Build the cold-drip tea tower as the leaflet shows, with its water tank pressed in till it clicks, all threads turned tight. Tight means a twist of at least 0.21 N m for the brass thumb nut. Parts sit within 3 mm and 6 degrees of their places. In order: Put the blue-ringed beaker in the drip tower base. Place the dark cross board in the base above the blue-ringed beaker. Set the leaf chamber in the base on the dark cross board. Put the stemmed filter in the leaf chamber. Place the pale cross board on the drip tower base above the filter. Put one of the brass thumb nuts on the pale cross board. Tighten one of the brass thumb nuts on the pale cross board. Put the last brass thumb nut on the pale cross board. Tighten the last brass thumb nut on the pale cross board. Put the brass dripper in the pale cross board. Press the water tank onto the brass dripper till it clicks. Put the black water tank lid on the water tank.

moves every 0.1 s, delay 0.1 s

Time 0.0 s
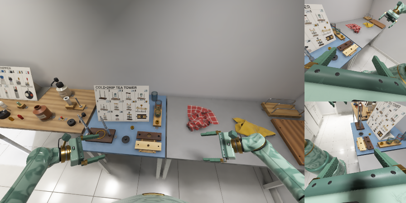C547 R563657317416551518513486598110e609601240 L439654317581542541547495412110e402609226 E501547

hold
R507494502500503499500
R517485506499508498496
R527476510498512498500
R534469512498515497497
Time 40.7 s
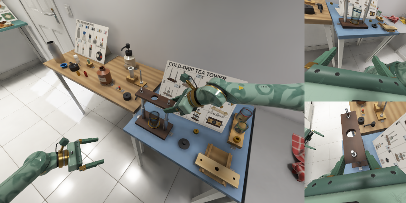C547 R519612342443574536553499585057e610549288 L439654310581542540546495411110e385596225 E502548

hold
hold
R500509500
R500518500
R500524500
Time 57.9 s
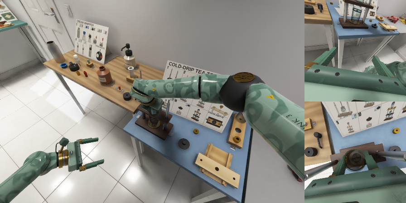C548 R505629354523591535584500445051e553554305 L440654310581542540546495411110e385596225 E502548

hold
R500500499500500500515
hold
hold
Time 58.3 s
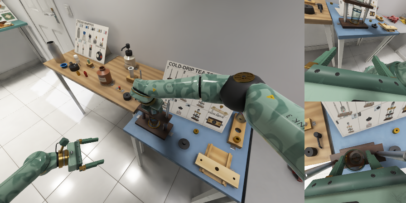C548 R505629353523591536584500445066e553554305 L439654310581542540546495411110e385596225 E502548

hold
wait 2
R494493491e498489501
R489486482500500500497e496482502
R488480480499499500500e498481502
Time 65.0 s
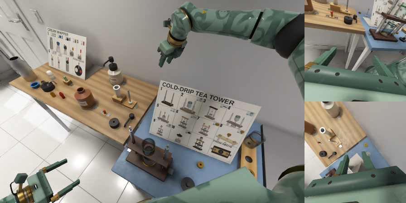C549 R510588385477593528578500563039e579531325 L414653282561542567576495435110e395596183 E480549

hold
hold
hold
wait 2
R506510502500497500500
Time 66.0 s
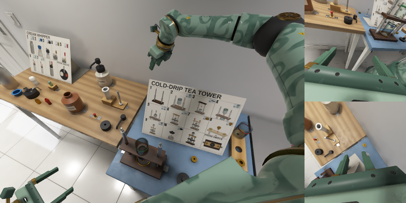C549 R504594386474593526570500572039e576536330 L411653277557542571579495439110e399595177 E477549

R523545508500490499500
R523546505499490498500
R523545503499491498500
R520542501499493499500
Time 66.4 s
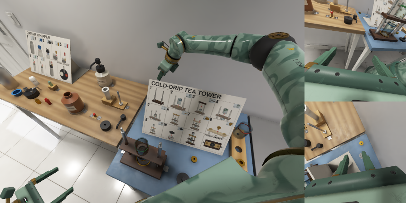C549 R514616390471594520557500582039e579546329 L411653276557542571579495439110e399595176 E477549

R517537500500494500500
R513528499501496500500
R509519499501497500500
R504509499
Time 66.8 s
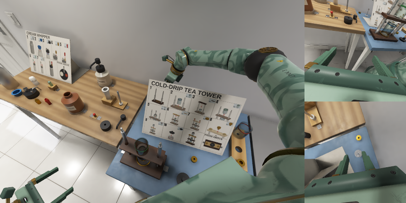C549 R521630390470594517549500587039e579554327 L411653276557542571579495439110e399595176 E477549

hold
hold
hold
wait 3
R502512500
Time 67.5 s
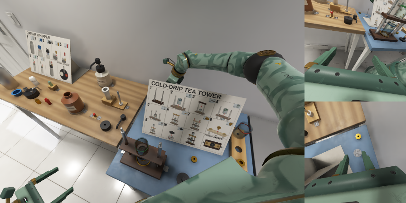C549 R523634390470594517548500588039e579555327 L411653276557542571579495439110e399595177 E477549

R504524499
R504531499
R502530500
R501525500
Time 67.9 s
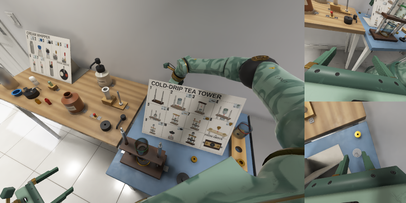C549 R524642390470594516548500588039e577560327 L411653276557542571579495439110e399595176 E477549

R501518499
R500509500
hold
hold
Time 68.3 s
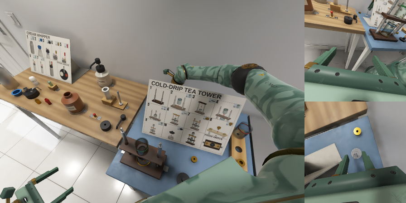C549 R524651390470594516548500588039e573565326 L411653276557542571579495439110e399595176 E477549

hold
hold
R500499500499500500461
hold
hold
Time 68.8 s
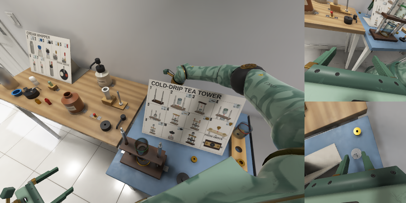C549 R524650390470594516548500588022e573565326 L411653276557542571579495439110e399595177 E477549

R500500499
hold
hold
R500487499
R500473499500499500500
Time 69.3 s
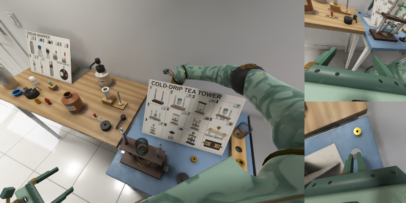C549 R524650390470594516548501588012e573565326 L411653276557542571579495439110e399595177 E477549

R499460498500497500500
R497454496500495500500
R495448495500493500500
R494445493500492500500
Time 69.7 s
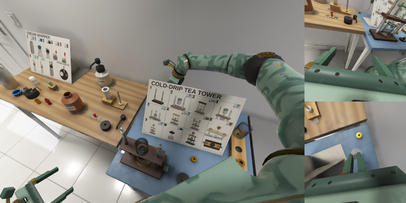C549 R523633389469594515543500590012e579556327 L411653277557542571579495439110e399595177 E477549

R494444493499491500500
R494444493499491500500
R493444492499491500500
R493445489500491500500e505471499
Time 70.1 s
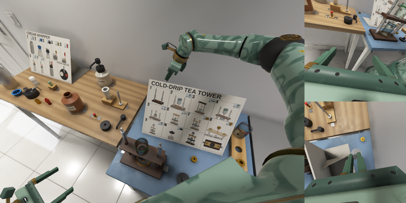C549 R521610386468594511532500595012e584545327 L411653277557542571579495439110e399595176 E477549

R491446485500491500500
R488448480499491500500
R485453473499491500500
R482459466499492500500
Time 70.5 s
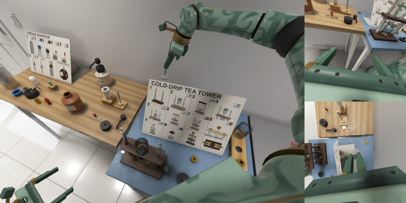C549 R516588379466594507520500598012e587533326 L411653276557542571579495439110e398595176 E477549

R480468459500493500500
R478478453500494500500
R478488450499494500500
R479497448499493500500
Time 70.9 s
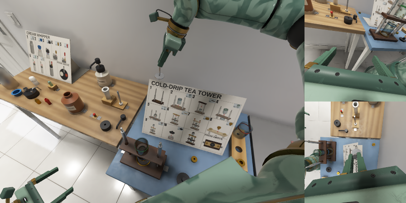C549 R507576362466594504510499599012e589527324 L411653276557542571579495439110e398595176 E477549

R480504447499493500500
R482510446499492500500
R484514446499491501500
R485517447499491501500
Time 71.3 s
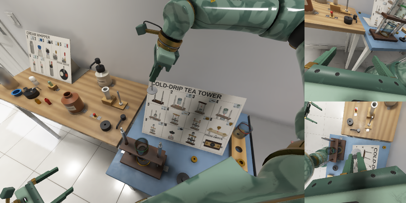C549 R499578340466594500500500600012e589527324 L411653276557542571579495439110e399595176 E477549

R487520448499491500500e490504505
R487522448499491500500
R488524449499490500500
R490525450499490500500
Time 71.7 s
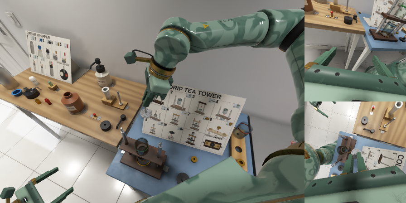C549 R494587318467594495487500599012e585530326 L411653277557542571579495439110e399595177 E477549

R492524454500491500500
R493521460500492501500
R494516469499494501500
R496511479499496500500
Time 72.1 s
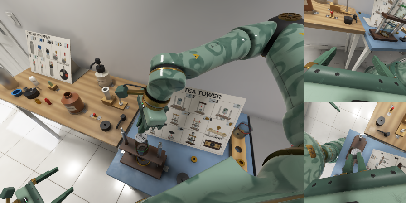C549 R490596302467594492476500597012e576535330 L411653277557542571579495439110e399595177 E477549

R498506489
hold
hold
R501499500
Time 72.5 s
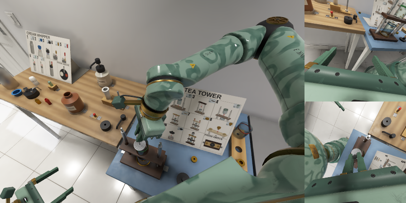C549 R489599296468594490472501596012e572537331 L411653277557542571579495439110e399595177 E477549

hold
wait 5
R502502504
R503505508
R503506507
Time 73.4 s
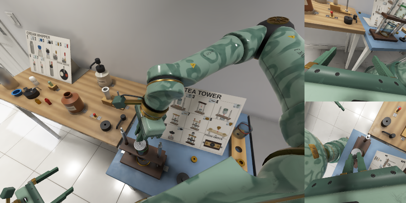C549 R489600297468594490472501596012e573537331 L411653277557542571579495439110e399595177 E477549

R502506504
hold
R500501500
hold
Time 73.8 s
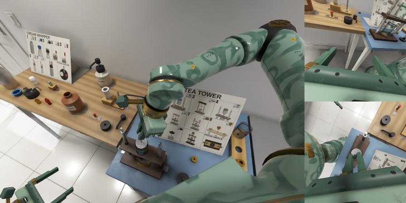C549 R490602299468594490472501596012e574538330 L411653277557542571579495439110e399595177 E477549

hold
R500500499
R500501499
R500503499
R500505500
R500505500
